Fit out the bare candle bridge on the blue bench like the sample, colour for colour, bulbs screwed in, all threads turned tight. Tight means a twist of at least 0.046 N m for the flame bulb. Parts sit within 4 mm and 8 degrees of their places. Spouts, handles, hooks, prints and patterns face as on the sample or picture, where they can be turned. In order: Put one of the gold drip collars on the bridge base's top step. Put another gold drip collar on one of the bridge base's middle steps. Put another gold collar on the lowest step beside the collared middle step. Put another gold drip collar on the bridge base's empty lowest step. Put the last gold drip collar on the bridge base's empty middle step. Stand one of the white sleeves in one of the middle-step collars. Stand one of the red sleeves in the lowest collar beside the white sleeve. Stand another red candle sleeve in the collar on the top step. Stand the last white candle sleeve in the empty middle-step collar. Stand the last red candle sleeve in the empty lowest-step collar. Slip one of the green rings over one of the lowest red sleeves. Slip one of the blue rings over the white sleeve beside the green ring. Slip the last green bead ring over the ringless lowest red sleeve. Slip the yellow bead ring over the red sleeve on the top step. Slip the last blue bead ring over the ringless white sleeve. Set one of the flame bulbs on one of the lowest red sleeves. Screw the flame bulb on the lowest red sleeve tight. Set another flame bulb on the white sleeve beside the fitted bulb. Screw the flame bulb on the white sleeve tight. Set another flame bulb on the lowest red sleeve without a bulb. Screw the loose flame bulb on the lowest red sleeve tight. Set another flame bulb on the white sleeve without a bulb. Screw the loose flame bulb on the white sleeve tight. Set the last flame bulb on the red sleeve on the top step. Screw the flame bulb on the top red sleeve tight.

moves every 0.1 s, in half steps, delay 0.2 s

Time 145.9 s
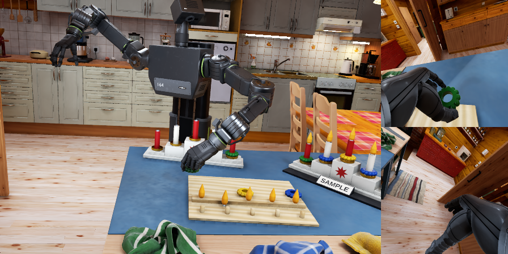C515 R378535586500600500457500410081t513490603i518589604m503590605r489590602l476588586e379486683 L504603506482592536589500546032t513492604i513433605m505463555r492466550l482466545e570548562

L426446631502600501500e446474470
L424446632502602501500e431458464
L424448634502600501500m500499499r500499499e425448466
L424450634502594501500e418436467
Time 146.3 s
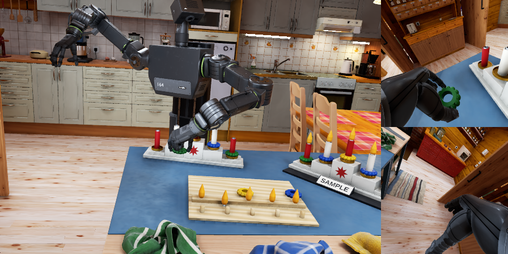C515 R378535586500600500457500410081t513490603i518589604m503590605r489590602l476588586e379486683 L494595526500592540600500500032t513492605i513433605m505463553r492466548l482465543e566545560

L427456633500584500500e418432471
L432464629500570500500e414430478
L441476616501556498500e426446485
L450490600503542499500e433472489
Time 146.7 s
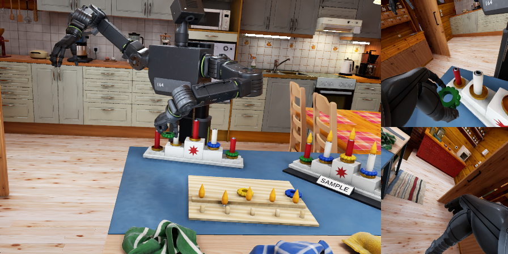C515 R378536586500600500457500410081t513490603i518589604m503590605r489590602l476588586e379486683 L482588546520592535587500451032t513492605i513433605m505462553r492465548l482465543e555536555

L462504577503532499500e445490493
L474516552502522501500e462506495
L485518531500514500500
hold
